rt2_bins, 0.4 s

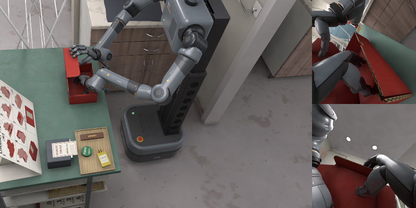R 616 11 188, 90 41 -16, 17 0 98, 65, tips 17 8 124, 27 89 125, 6 91 123, -17 95 117. L 588 83 20, 35 -3 -94, -1 100 -4, 80, tips 17 2 124, 28 -95 125, 6 -95 125, -17 -94 121. Base. Camera 783 1263 1580, -31 -52 -79, -95 25 20

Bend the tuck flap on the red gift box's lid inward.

0 93 122 146 125 163 120 98 128 128 128 128 127 128 128 126 129 129 121 131 128 128 129 128 128 128 53 128 128 128 128 128 128 128 128 128 128 128 128 128 128 128
